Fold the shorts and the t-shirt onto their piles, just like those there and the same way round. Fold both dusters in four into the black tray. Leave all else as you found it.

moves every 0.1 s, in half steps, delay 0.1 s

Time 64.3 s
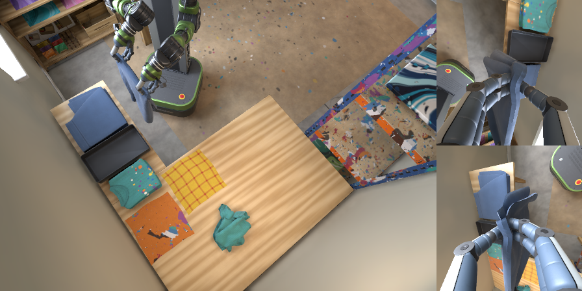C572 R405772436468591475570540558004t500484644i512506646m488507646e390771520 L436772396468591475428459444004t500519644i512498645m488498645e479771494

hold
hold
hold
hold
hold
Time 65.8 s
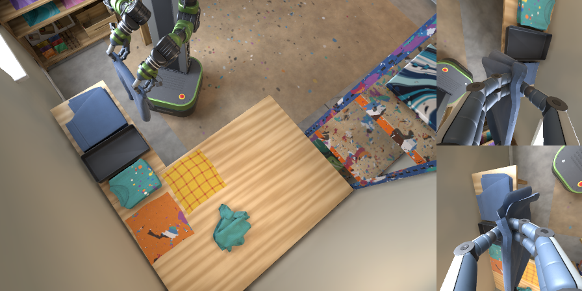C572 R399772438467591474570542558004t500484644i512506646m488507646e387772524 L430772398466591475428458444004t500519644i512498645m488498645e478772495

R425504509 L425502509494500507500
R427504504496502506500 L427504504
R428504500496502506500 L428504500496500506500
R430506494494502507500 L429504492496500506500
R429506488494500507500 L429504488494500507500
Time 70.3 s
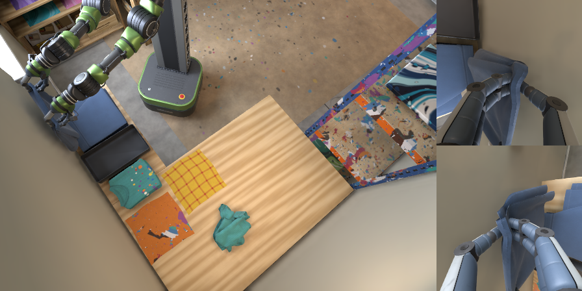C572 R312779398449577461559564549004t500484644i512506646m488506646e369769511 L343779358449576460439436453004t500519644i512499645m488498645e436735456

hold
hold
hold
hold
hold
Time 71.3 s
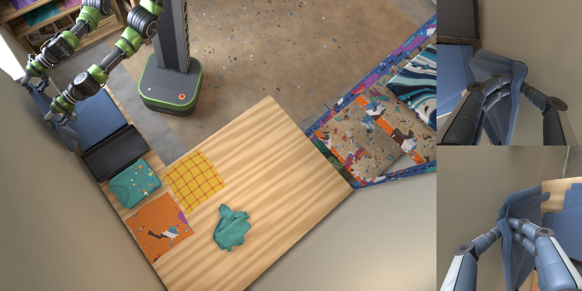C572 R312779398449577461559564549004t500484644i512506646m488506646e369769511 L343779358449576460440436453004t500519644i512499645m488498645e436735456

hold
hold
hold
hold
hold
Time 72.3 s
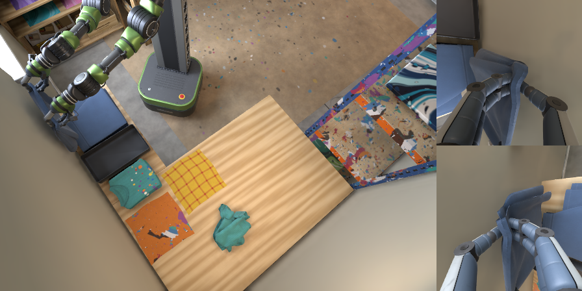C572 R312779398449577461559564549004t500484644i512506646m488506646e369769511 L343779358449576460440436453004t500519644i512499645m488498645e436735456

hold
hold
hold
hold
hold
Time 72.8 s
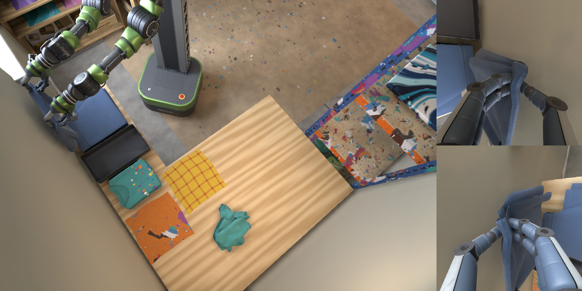C572 R312779398449577461559564549004t500484644i512506646m488506646e369769511 L343779358449576460440436453004t500519644i512499645m488498645e436735456

hold
R503502503 L504500505
R503514501e499512494 L504512505e498510496
R503532503e498530496 L504530505e498526496
R503550501e498544496 L503550503e498538495
R501556502e498552496 L503556503e498542495
R501554502e498550496 L503554501e498544495
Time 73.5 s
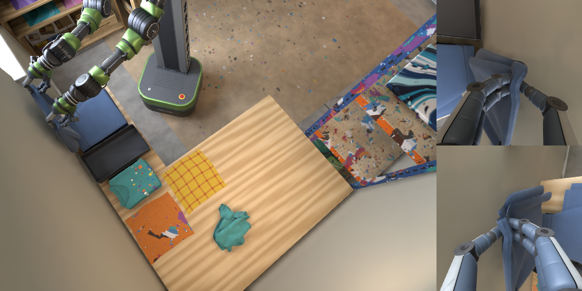C572 R312784398449577461559564549004t500484644i512506646m488506646e369773511 L344784358449576461440436453004t500519644i512499645m488498645e436739456

R502542504e499550494 L503540503e499548498
Re499534494 L504522505e499532498
R503508503 Le499518498
hold
L504498505500500500500
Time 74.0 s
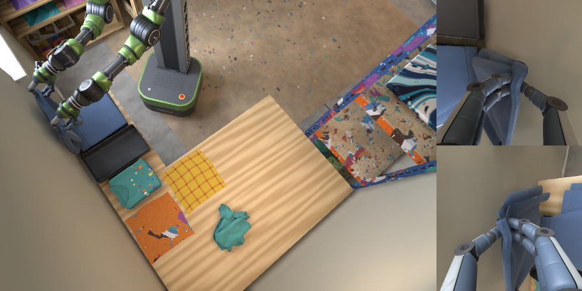C572 R312791398449577461559564548004t500484644i512506646m488506646e369782511 L343792358449576460440436453004t500519644i512499645m488498645e436748456

hold
hold
hold
hold
hold
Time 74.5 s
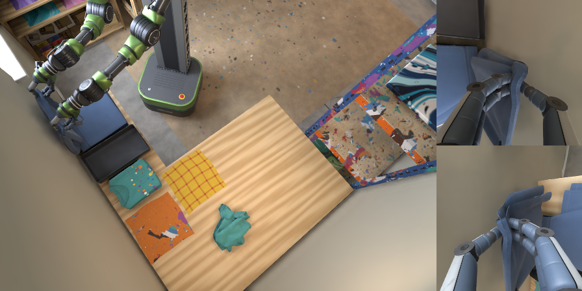C572 R312792398449577461559564549004t500484644i512506646m488506646e369782511 L343792358449577461439436453004t500519644i512499645m488498645e436748456

hold
hold
hold
hold
R505506502 L505506502
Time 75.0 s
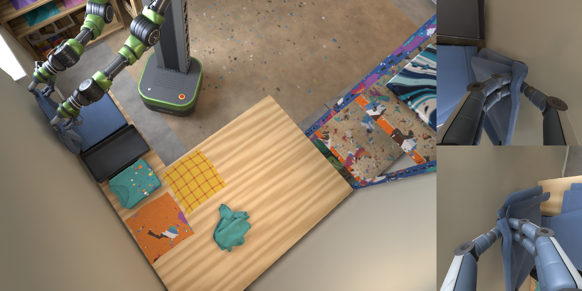C572 R312792398449577461559564549004t500484644i512506646m488506646e369782511 L343792358449577461439436453004t500519644i512499645m488498645e436748456

R507512501 L508512503
R512522503 L512522503
R517528503 L518528505
R521534508 L522532510
R522534510 L525532513
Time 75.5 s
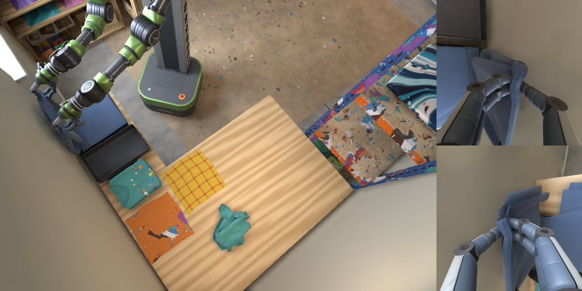C572 R314795398449577461559564549004t500484644i512506646m488506646e369782512 L344795358449577461439436453004t500519644i512499645m488498645e436748456

R524534514 L524532515
R524532514 L524532515
R523532518 L523530516500500500500
R523530518502500499500 L525530517502500499500
R526528519 L526526519
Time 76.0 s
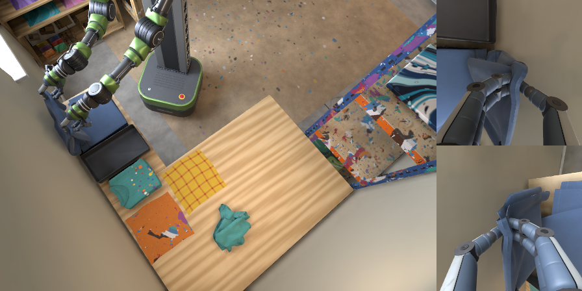C572 R318802400449577461559564548004t500484644i512506646m488506646e371783516 L349802360449577461439436453004t500519644i512499645m488498645e439753459

R526528519503500497500 L527526521501500497500
R527526521 L530524522501500497500
R527524521 L530524522
R528524523502500499500 L530524522502500499500
R528524523502500499500 L528524524502500499500
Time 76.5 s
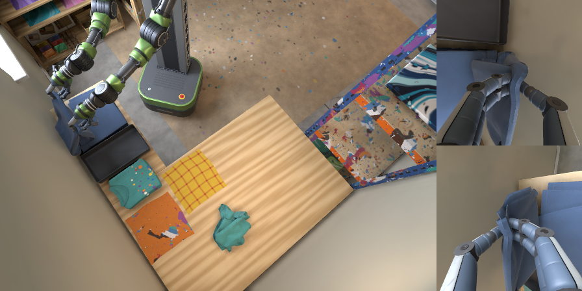C572 R323807404450578462560563549004t500484644i512506646m488506646e372784520 L354807364451578462438437453004t500519644i512499645m488498645e443759463

R528524523501500497500 L528522523502500499500
R528524523501500497500 L528524523502500499500
R528524523 L528524523501500497500
R527524521502500499500 L528524523501500497500
R527526521502500499500 L528524523503500497500
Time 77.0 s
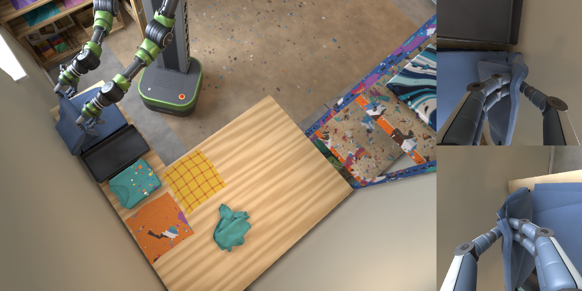C572 R329812408452579463561561550004t500484644i512506646m488506646e374785524 L360813368451579463437439452004t500519644i512499645m488498645e448765467

R527526521503500497500 L527524521
R527526521 L527524521504500498500
R527526521503500497500 L527526521501500497500
R526526523 L527526521503500497500
R528526523503500497500 L527526521
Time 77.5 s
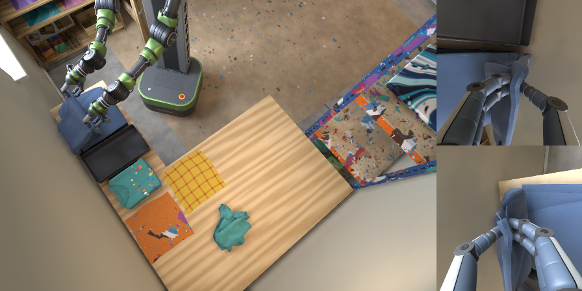C572 R334818413453581464562559551004t500484644i512506646m488506646e375786528 L365818373453581464436441451004t500519644i512499645m488498645e452769472

R527526521 L527526521503500497500
R527526521501500497500 L527526521
R525526522503500497500 L527526521501500497500
R525526522 L528526523501500497500
R525526522503500497500 L527524521503500497500
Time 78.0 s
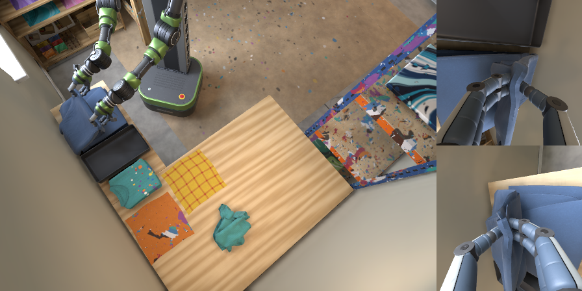C572 R339823417455582465563557552004t500485644i512506646m488506646e375786532 L370823377455582465435443450004t500519644i512498645m488498645e455773476

R525526522 L527526521
R522522519501500497500 L521520517
R517518514 L518518516502500499500
R510510509
hold
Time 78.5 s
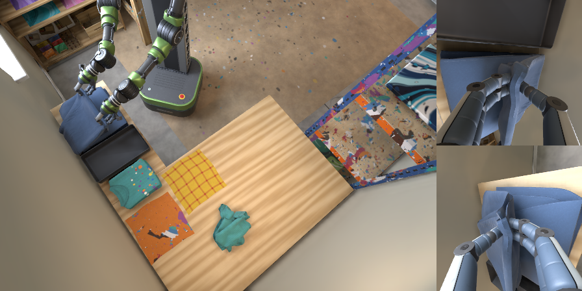C572 R344828421456584467565555553004t500485644i512506646m488506646e375787535 L375828381456584467434445449004t500519644i512498645m488498645e458776479

hold
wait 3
L500502500
R501502502
hold
hold
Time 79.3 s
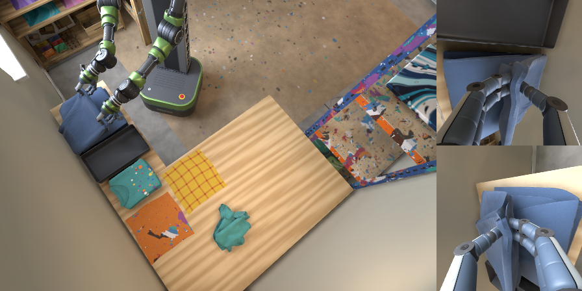C572 R344829421457584467565555553004t500485644i512506646m488506646e375787535 L375829381457584467434446449004t500519644i512498645m488498645e458776479

R501500502
L501500502
hold
R503502503 L502502504
R507504506 L505504506
R511508510 L511508510
R515510515 L517510514
R520512520 L522514519
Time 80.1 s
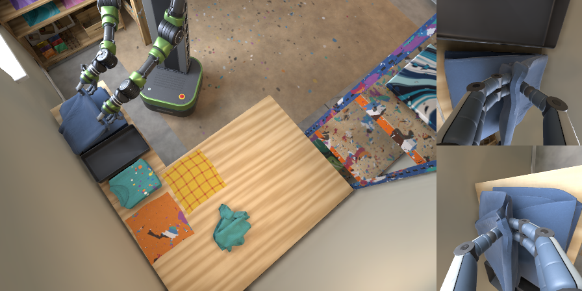C572 R345830422457584467565555553004t500485644i512506646m488506646e375787536 L376830382457584467433446449004t500519644i512498645m488498645e459776480

R522514521 L522514521
R522516521 L522516519
R522516519502500499500 L522516519
R522516519 L523516518
R523516516 L523516518
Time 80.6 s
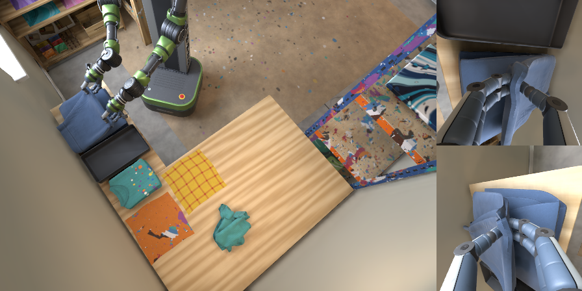C572 R349832425457584467565554553004t500485644i512506646m488506646e375787539 L380832385457584467434445449004t500519644i512498645m488498645e462778484

R523516518 L523516518
R522518519 L521516517
R522518519 L522520519
R522518519 L521518517
R520516515 L518516516
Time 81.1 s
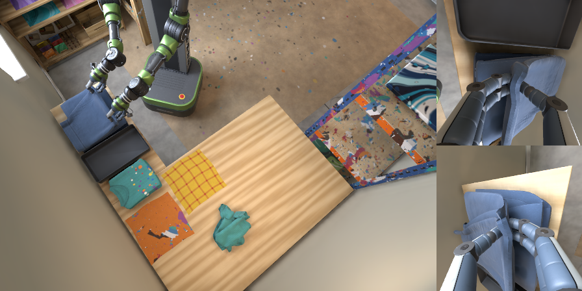C572 R354836429457584467565554553004t500485644i512506646m488506646e375787541 L385836389457584467434446449004t500519644i512498645m488498645e465780488

R516514512 L516514512
R511510510 L511510510
L507506506
hold
hold
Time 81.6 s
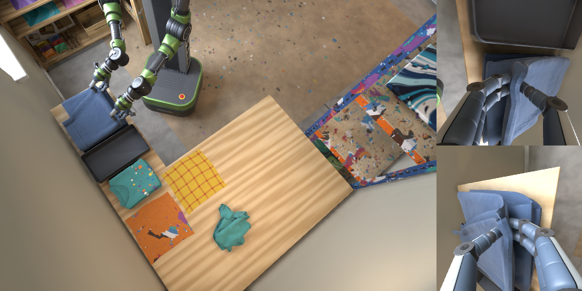C572 R356838431457584467565554553004t500485644i512506646m488506646e375787542 L387838391457584467434445449004t500519644i512498645m488498645e467782490

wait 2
R503506503 L503506503
R506510504 L507510506499498498500
R509514505498498501500 L510514507
R510514507 L510514507
hold
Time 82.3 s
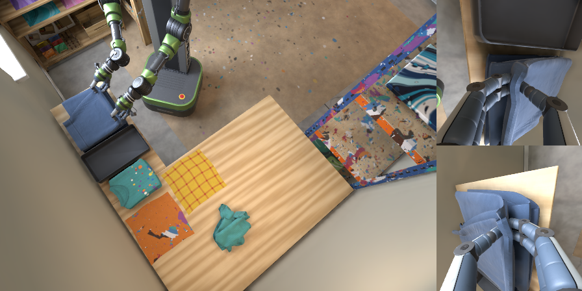C572 R357839431457584467565554554004t500485644i512506646m488506646e375787542 L388840391458584466434446449004t500519644i512498645m488498645e467782491

L505506502
hold
L503502501
R501502502
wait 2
R503500501499500498500t500524488m500480490 Lt500477489i500517491
R503500501501502497500t500515493i500492494m500491494 L503500503501500497500t500485494i500506496m500506496
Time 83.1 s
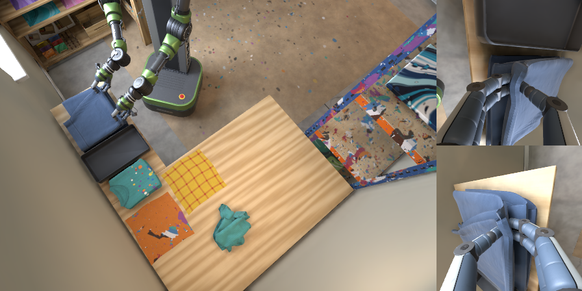C572 R358840431457584466564555554004t500485644i512506646m488507646e375787542 L389840391458584466434446448004t500519644i512498645m488498645e468782491

R503498503502502495500t500496499i500512499m500511499 L503500503503500497500t500501499i500485501m500485501
R503498503504500494500t500483501i500525500m500521500 L503498503505500496500t500513501i500473501m500473501
R503496503504500494500t500479502i500525501m500524501 L503496503505500496500t500517502i500474501m500474501
R503496503506500493500t500482502i500521501m500522501 L503494503504500494500t500516502i500477501m500477501
R502496504t500492500i500509500m500511500 L502496504504500494500t500507500
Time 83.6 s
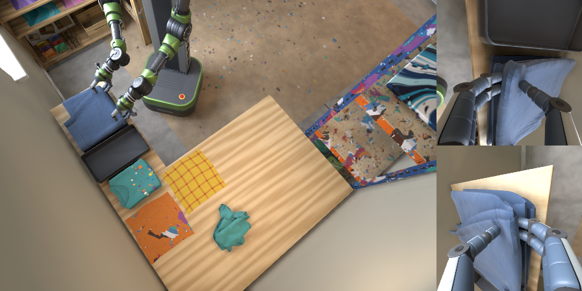C572 R358840432460586468566551554034t500473645i512524646m488523646e375787542 L389840392459586468432448447032t500528645i512479646m488478646e467782491

R502496504506500493500t500499500i500503500m500504500 L501496502506502493500t500501500i500493500m500493500
R501496502504500494500 L501496502506502493500i500499500m500499500
R503496501506500493500 L503496503m500501500
R503496503504502494500 L503496503504500494500
R503496503504502494500 L503496503504500494500i500501500
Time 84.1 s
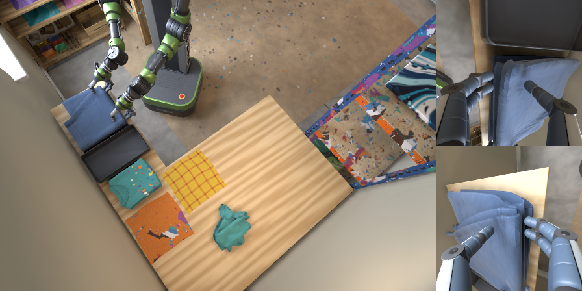C572 R359839432464589471569546556050t500466645i512533646m488534647e375787542 L390839392463589472430454446051t500534645i512466647m488466647e467781490

R503496503505500496500 L501496502505500496500
R501498502505500496500 L501498502503500497500
hold
R501500502 L501500502
hold
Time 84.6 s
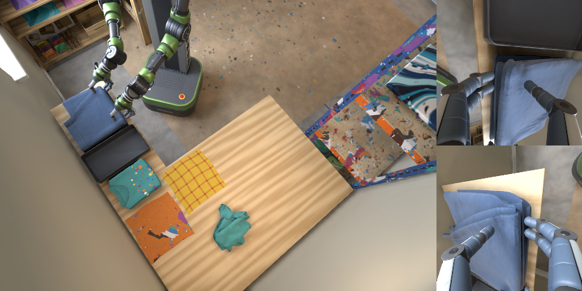C572 R359838432467591474571542557050t500466645i512533646m488533647e375787541 L390838392466590474428457445050t500534646i512467647m488467647e466781489

hold
hold
R501488502 L500488500502500499500
R497472499501500497500 L497472499503500497500
R492452497503500497500 L491448495505500496500
R485436491504500494500 L485436491506500493500
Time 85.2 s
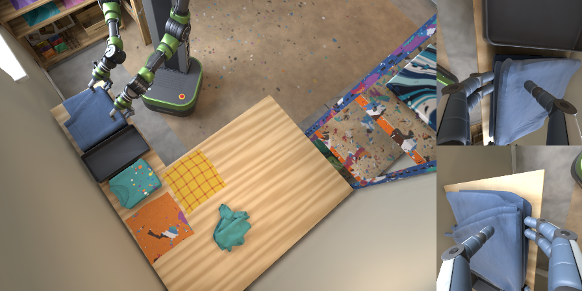C572 R359836432467591475571541557050t500466645i512533646m488533647e375787541 L390836392467591475428459445050t500534646i512467647m488467647e466781489

R479428487505500496500 L478428486506500493500
R472426482 L472428482
R465432476 L463430477
R460440474 L460438474
R463450475500500500500 L461450476
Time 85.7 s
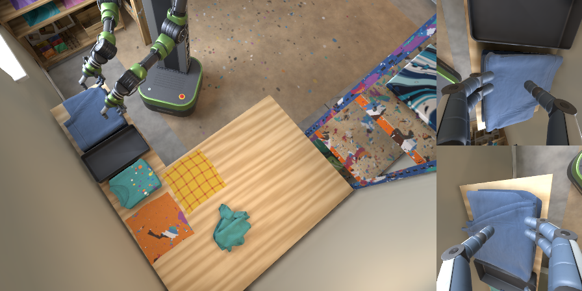C572 R353821429470593477572538558050t500466645i512533646m488533647e375787538 L384821388470593477426463444050t500534646i512467647m488467647e462779484

R468464482 L469464479
R480478489 L480480489
L491490495
hold
hold
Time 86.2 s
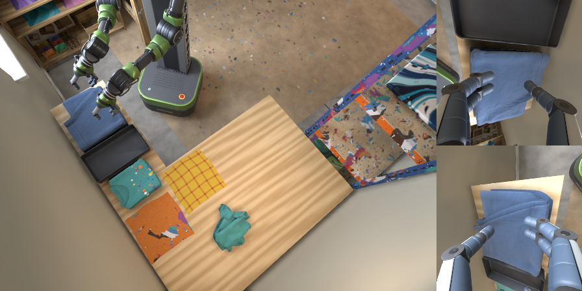C572 R348815425470593477572538558050t500466645i512533646m488533647e375786533 L379815385470593477426463444050t500534646i512467647m488467647e457775479

hold
hold
B503499500
B513497500
B526494500
B538491500
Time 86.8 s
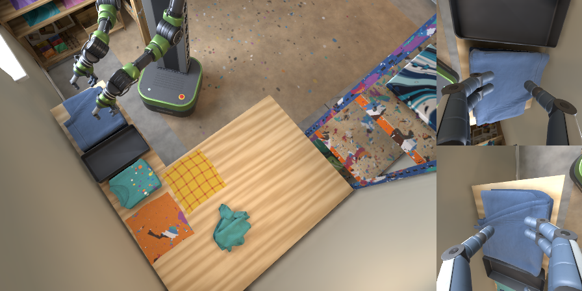C572 R348814424470592477572538558050t500466645i512533646m488533647e374786532 L378814384470593477426462444050t500534646i512467647m488467647e457775477

R499506492 B545488500
B548488500
B544489500
B536491500
B524494500
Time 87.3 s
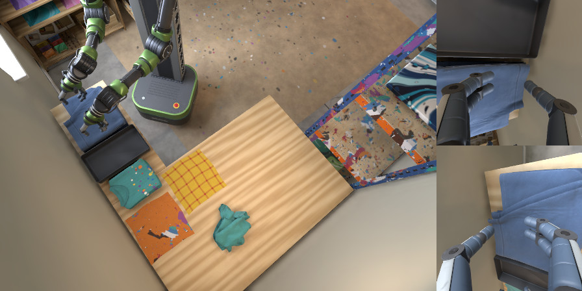C572 R336816402470593477572537558050t500466645i512533646m488533647e365786512 L367816362471593478426463443050t500534646i512467647m488467647e448776458

B511497500
hold
hold
hold
hold
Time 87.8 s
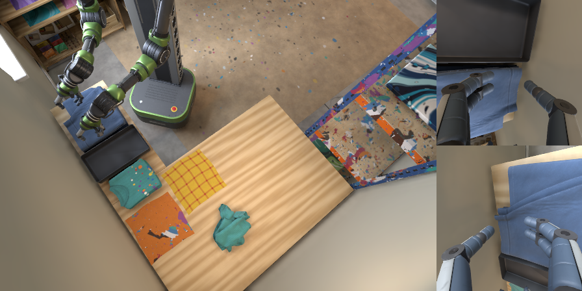C572 R334815398470593477572538558050t500466645i512533646m488533647e362786507 L365815358470593477426463444050t500534646i512467647m488467647e445776453

hold
hold
hold
hold
hold
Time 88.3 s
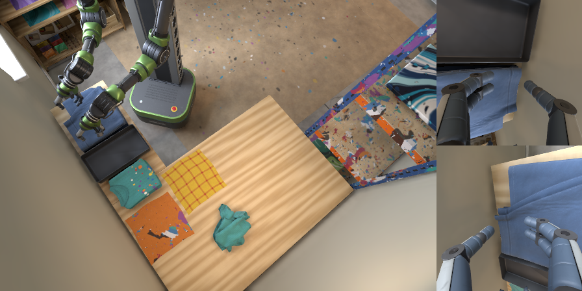C572 R334815397470593477572538558050t500466645i512533646m488533647e362786507 L365815357470593477426463444050t500534646i512467647m488467647e445776453

hold
hold
hold
R501506502 L503504503
R503518503e499518492 L503518503e491510489
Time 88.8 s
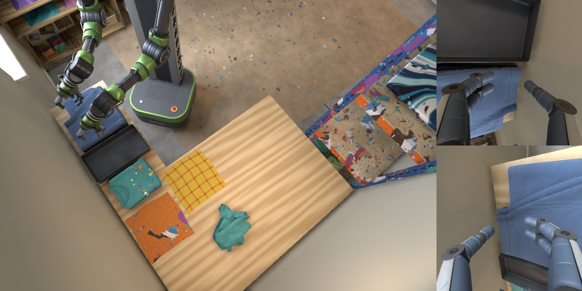C572 R334815398470593477572538558050t500466645i512533646m488533647e362786507 L365815357470593477426463444050t500534646i512467647m488467647e445776453

R503536503e499536492 L503536503e491528489
R503550503e500550491 L503550503e491544489
R503550501e500552489 L503550501e491546489
R503540501e500542489 L503540501e491534489
hold
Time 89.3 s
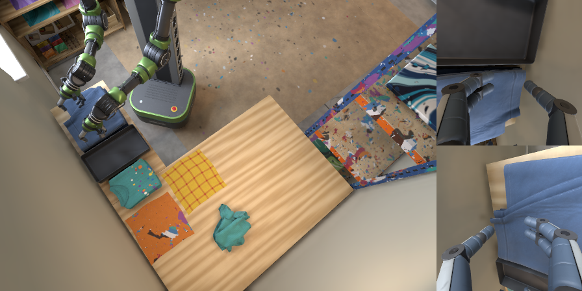C572 R334822398470593477572538558050t500466645i512533646m488533647e362793507 L365822358470593477426463444050t500534646i512467647m488467647e445783453

hold
hold
hold
hold
R500502500t500502500i500499500m500498500 L499502503t500498500i500502500m500502500
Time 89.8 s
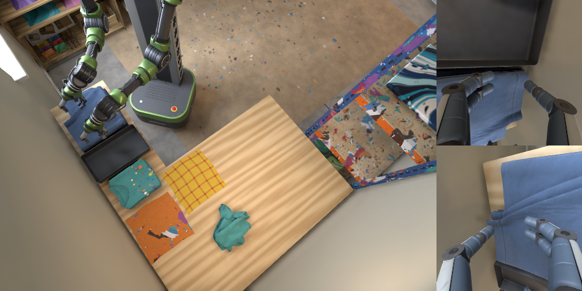C572 R334825398470593477572538558050t500466645i512533646m488533647e362796507 L365825358470593477426463444050t500534646i512467647m488467647e445786453

R498502496t500510500i500490500m500490500 L496502502t500490500i500510500m500510500
R495504494498498501500t500512500i500488500m500488500 L494504501498502501500t500488500i500512500m500512500
R494506492497498499500t500512500i500488500m500488500 L491506500498504501500t500488500i500512500m500512500
R491506491497496499500t500512500i500488500m500488500 L488506499497504499500t500488500i500512500m500512500
R491506491t500511500i500488500m500488500 L488504499497504499500t500489500i500512500m500512500
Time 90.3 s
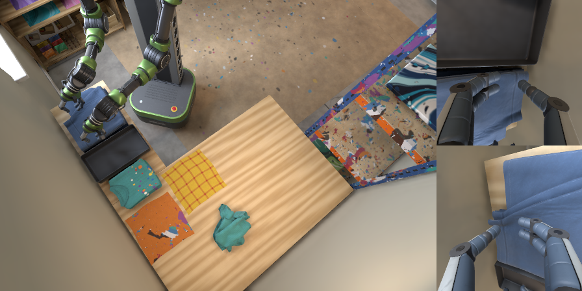C572 R333825397470592476572538559027t500478645i512522647m488522647e362796506 L363826357470593477426462445027t500522646i512478647m488478647e444785452

R492506488497496499500t500503499i500497499m500497499 L488504499498504501500t500494498i500505499m500505499
R492506488t500511496i500491497m500490497 L488506499496504502500t500497500i500503500m500503500
R492506488496498500500t500502499i500499499m500498499 L488506499496504502500t500495499i500504499m500504499
R491504489t500511497i500492498m500491498 L489508500497504499500t500487495i500511496m500511496
R491506491496498502500t500515493i500487496m500487495 L489506500498504501500t500498499i500502499m500502499
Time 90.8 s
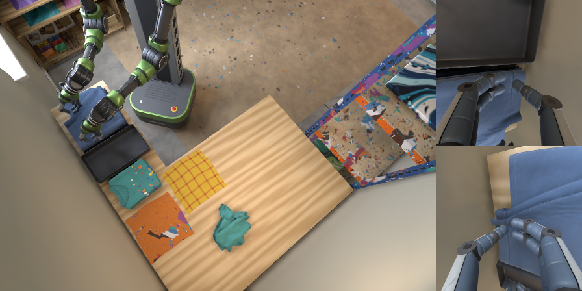C572 R331827394472592474571539559005t500489643i512512645m488511645e361796505 L360827357469592476424461448008t500512645i512488646m488487646e443784451

R493506490498496501500t500497501i500502501m500502501 L488506499498504501500t500492496i500507497m500507497
R493506490497496499500t500503499i500497499m500497499 L488506499498504501500t500506503i500496502m500495502
R492504488497496499500t500491505i500505503m500506503 L488506499497504499500t500499500i500501500m500501500
R491504489 L487506499497504499500t500495498i500504499m500504499
R491506489497498499500m500504502 L489506500496504502500t500492497i500507498m500507498
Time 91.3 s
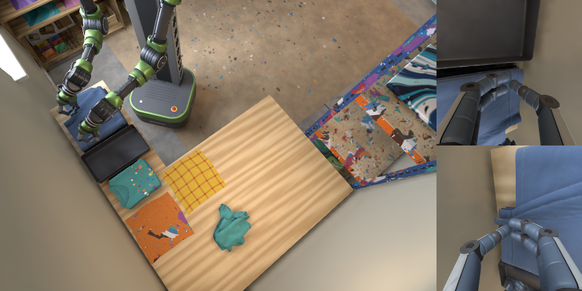C572 R329827391472592471569540560000t500492643i512509645m488508645e361796504 L357828356469592476423461450000t500508643i512492645m488491645e441783450

R491506491497498499500 L489506500496504502500t500505503i500497502m500497502
R493506490497496499500 L491506500498504501500t500508504
R493506490 L488506499497504499500
R491506489498496501500 L488506499497504499500i500497501
R491506489496498500500 L488506499498504501500
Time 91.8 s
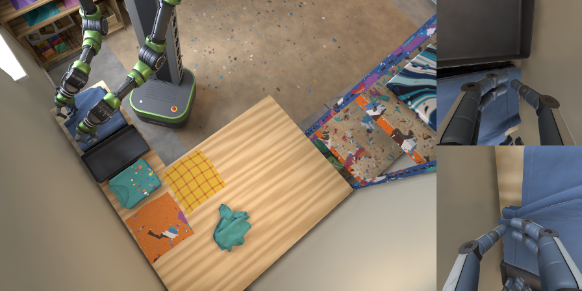C572 R326829389474592470568540561005t500488646i512511646m488511646e361796503 L354829355468591475421460453004t500511645i512490646m488490646e439782448

R491506489496498500500 L489506500498504501500
R493504490496498500500 L489504500498504501500
R493504490 L489506500497504499500
R493506490498496501500 L488504499496504502500
R492506488497496499500 L488504499496504502500
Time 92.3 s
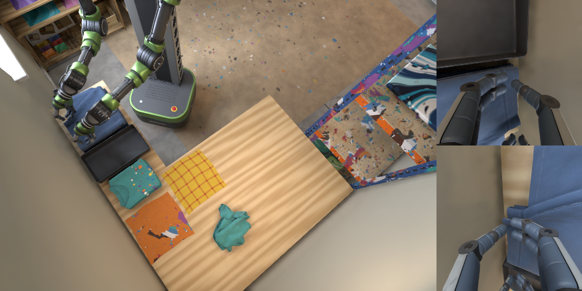C572 R324830386474591467567541561005t500488646i512511646m488511646e360796502 L351831355468591475420459456005t500512646i512489647m488489647e438781447

R493506490 L491504500
R495502494 L492504501
L497504503500502500500
hold
R503502501
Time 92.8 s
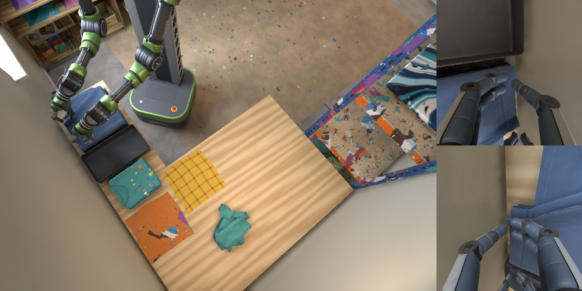C572 R322830384475591466567541562005t500488646i512511646m488511646e360796500 L349831354467591474419458458005t500512646i512489647m488489647e436779446

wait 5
L503498503
hold
hold
hold
L503500503
R502504504 L503502503
R501506502 L503506503
R501510502 L503508503
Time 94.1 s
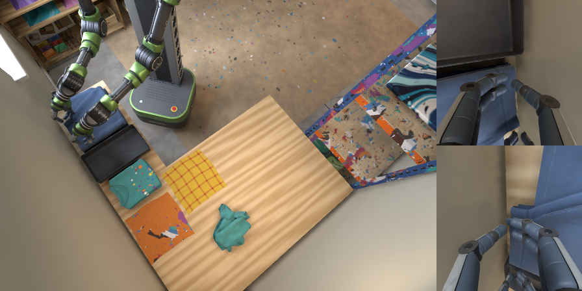C572 R322831384475591466567541562005t500488646i512511646m488511646e360796500 L349831354467591474419458459005t500512646i512489647m488489647e436779446

R501512502 L503510501
R501514502 L503512501
R501514502 L503512501
R501514502 L503512501
R501514502 L503512501
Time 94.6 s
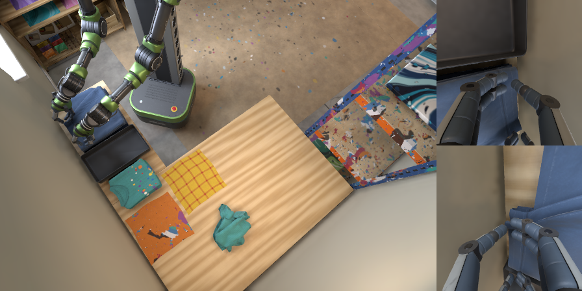C572 R322833384475591466567541562005t500488646i512511646m488511646e360796501 L349834354467591474419458458005t500512646i512489647m488489647e436779445

R501514502 L503512501
R501514502 L503512501
R501514502 L503512501
R501514502 L503512503
R501514502 L503512503
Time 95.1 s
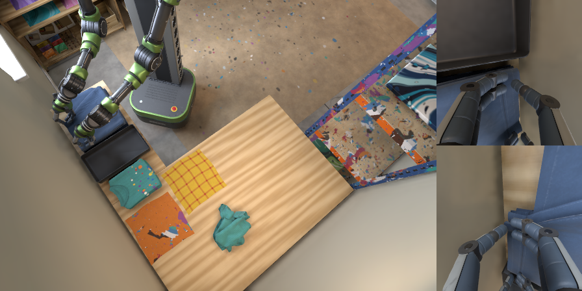C572 R321836384475591466567541562005t500488646i512511646m488511646e360796501 L349837354467591474419458458005t500512646i512489647m488489647e435778445

R501514502 L503512503
R501514502 L503512501
R501514502 L503512501
R501514502 L503510501
R501514502 L503512503
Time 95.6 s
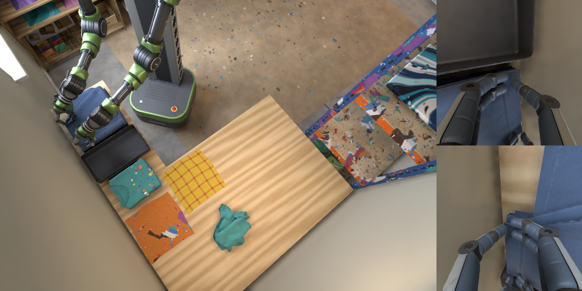C572 R321839384475591466567541562005t500488646i512511646m488511646e360796501 L349839353467591474419458459005t500512646i512489647m488489646e435778444

R501514502 L503512503
R501514502 L503514503
R503498501 L503496503m500498501
Rm500502501 Li500497501
Li500496502m500496502
